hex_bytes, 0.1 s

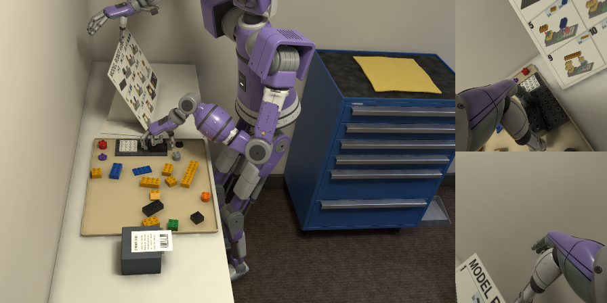R -356 784 1610, -35 92 -19, -82 -39 -42, 96, tips 15 -12 123, 21 106 124, 4 106 125, -13 107 122. L -139 1099 1396, 0 100 -1, 99 0 16, 80, tips 14 0 124, 24 -94 126, 6 -94 125, -10 -42 61. Base. Camera 1990, 7 62 78, 99 -11 0

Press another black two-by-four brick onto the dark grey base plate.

8008008008008008000008008008008008008008008008008008008008008008008008008002FB800800800800800800800800800800803811800800800
